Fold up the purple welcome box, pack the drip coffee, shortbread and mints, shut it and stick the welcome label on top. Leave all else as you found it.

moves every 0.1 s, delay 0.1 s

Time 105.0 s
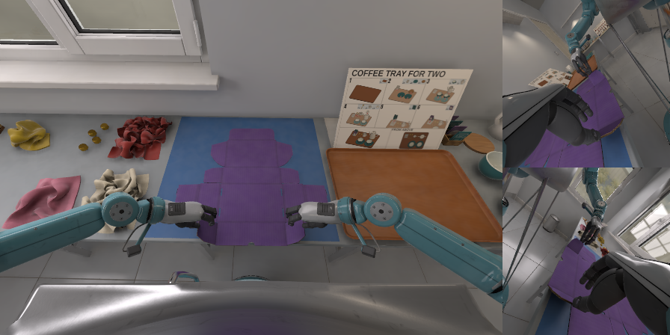C557 R532642296479598505405479523024t514525625i521564625m504564625e614588241 L468643296521598505405521478026t514477625i522436625m504436625e380578252 E500556

R469497501496501484500t504516497 L532496501496500516500t504482496
R469503501495501483500 L532503502496499516500t504484496
R471506502495501483500t502503500 L529508502496499517500t502493498
R477506502496500484500t500498501 L523507501496499516500t500501500
R500500501500500495500t498491502 L501499501499499505500t498508503
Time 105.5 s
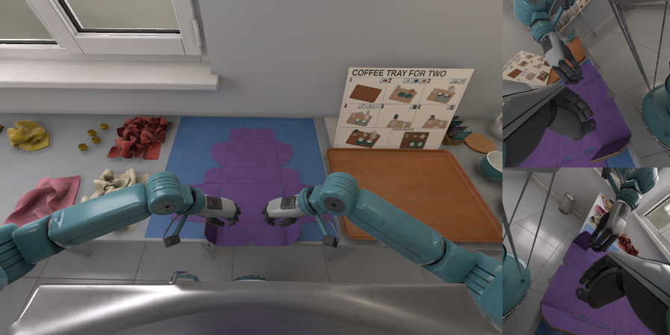C557 R518643296510599497403510524009t518540622i521564625m504564625e596598254 L482643296490599497403490477008t518459621i522436625m504436625e398590265 E500556

R524495500502500507500t497490502 L476494500502500493500t497511503
R535496498503500511500 L464496498503500489500t498510503
R535500498503500510500t499495501 L464501499503500490500
R532503500 L469503500
R526504501 L475503501500500498500
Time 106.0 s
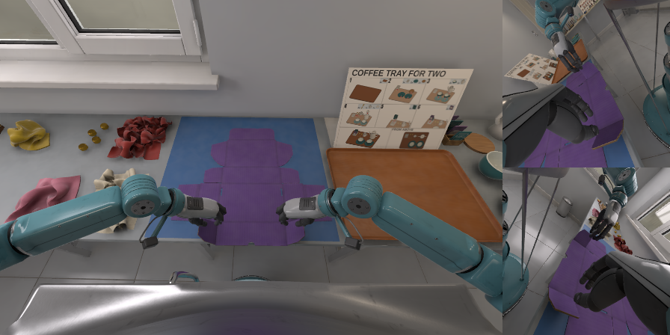C557 R533642296497600501403497524020t515530624i521564625m504564625e612589246 L467642296503600501403503477019t516470625i522436625m504436625e383580255 E500556

R514502500 L485502500
R505501500
hold
hold
hold
hold
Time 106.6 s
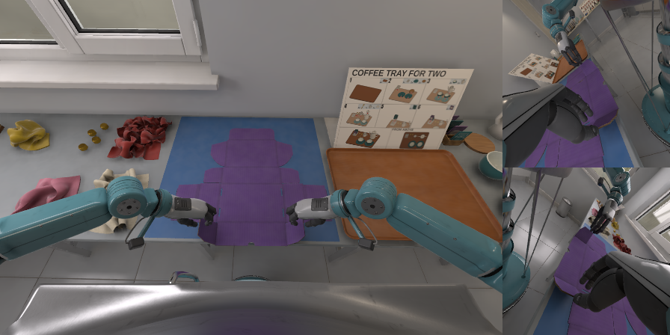C557 R537643296497600501403497524020t515529624i521564625m504564625e614587245 L463643296503600500403503477019t516470625i522436625m504436625e381578254 E500556

hold
L501500501
hold
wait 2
R505504500500500501500 L495504499
R509509500 L492509499500499500500
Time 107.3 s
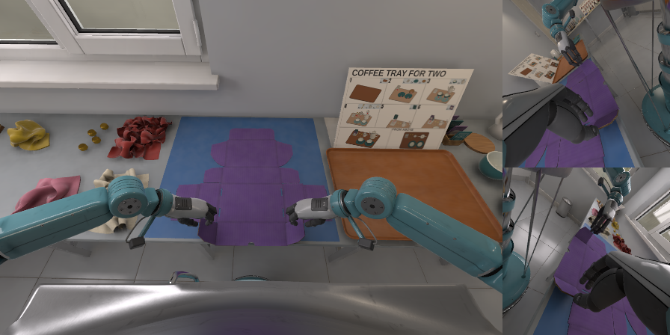C557 R537643296497600501403497524020t515529624i521564625m504564625e614587245 L464643296503600501403503477019t516470625i522436625m504436625e381578254 E500556

R506515500 L496515499
R498517500 L503516499
R485510500 L515509500
R475500500 L525501500
R470493499501500501500 L529494500501500498500
